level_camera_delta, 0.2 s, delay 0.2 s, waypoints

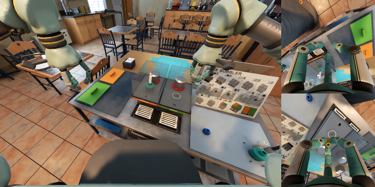R 255 268 351, 0 100 -1, -96 1 27, 9, tips 0 -12 146, 11 6 146, -11 6 146. L -253 251 301, 0 100 1, -93 0 37, 30, tips 0 23 147, 20 -11 147, -20 -12 147. Base. Camera 616, 0 72 69, 100 0 0

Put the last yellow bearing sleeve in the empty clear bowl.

R460570540501494501491t500510495i487492493m512491492 L500500500500500500499t500500500i500500500m500500500 B500499501
